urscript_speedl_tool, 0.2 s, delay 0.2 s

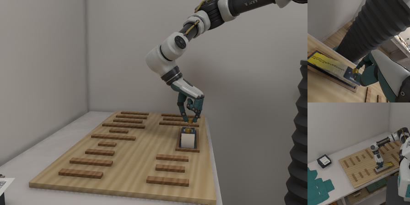R 128 233 909, 2 100 0, 99 -2 -14, 6, tips 15 31 124, 16 59 126, 7 45 63, -10 43 56, -22 42 51. Base. Camera 341, 0 20 98, 100 -2 0

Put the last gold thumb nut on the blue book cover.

speedl(in_tool([0.013, -0.011, 0.016, 0.00, 0.00, 0.00]), a=5)
rq_move(255)
set_thumb([0.000, 0.000, 0.000])
set_index([0.000, 0.000, 0.000])
set_middle([0.000, 0.000, 0.000])
set_ring([0.000, 0.000, 0.000])
set_little([0.000, 0.000, 0.000])
set_base([0.000, 0.000, 0.00])
